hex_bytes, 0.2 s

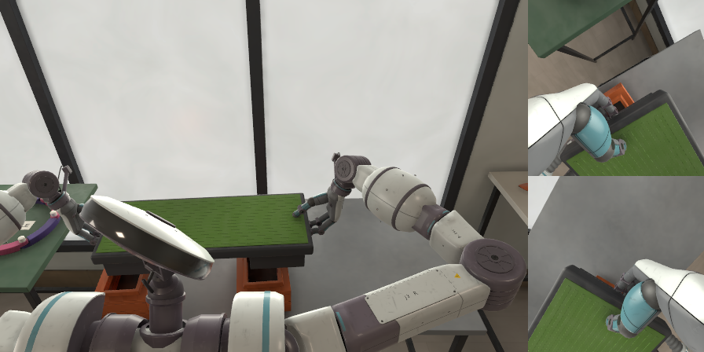R 95 829 946, -89 46 -2, 46 89 1, 39, tips 21 30 153, 30 89 155, 5 90 155. L -536 830 930, 89 46 3, 46 -89 1, 40, tips 22 -29 153, 31 -88 155, 7 -89 155. Base. Camera 1065, -2 57 82, 100 4 0

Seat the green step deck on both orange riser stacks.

69F77894C8007F07EDCAF80080080080080080080080080066A7326DD7FB8177F2CA2800800800800800800800800800800800800
